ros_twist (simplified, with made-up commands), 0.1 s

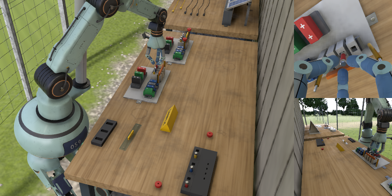R 119 532 96, 2 -2 -100, 66 75 0, 16, tips 0 -16 147, 14 8 146, -14 8 147. Base. Camera 895 -664 935, -46 65 -60, 82 57 0

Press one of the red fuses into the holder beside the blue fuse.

twist: {linear: {x: -0.002, y: 0.001, z: 0.008}, angular: {x: 0.00, y: 0.00, z: 0.00}}
gripper: {position: 0.016}
thumb: {thumb_x: 0.000, thumb_y: 0.000, thumb_z: 0.000}
index: {index_x: 0.000, index_y: 0.000, index_z: 0.000}
middle: {middle_x: 0.000, middle_y: 0.000, middle_z: 0.000}
cmd_vel: {linear: {x: 0.000, y: 0.000}, angular: {z: 0.00}}
